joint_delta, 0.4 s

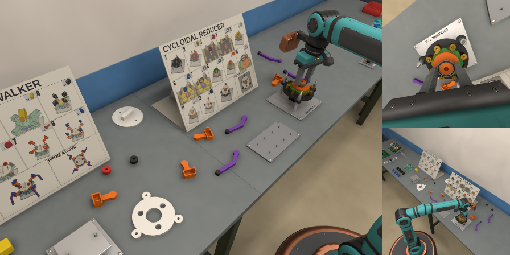R joints 6 -3 103 -1 80 -10, 621 -67 106, 0 -2 -100, -7 100 -2, 41. Base. Camera -38 772 741, 63 -36 -69, -43 -90 7

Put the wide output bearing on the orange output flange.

R506502510517491492490 B500500500
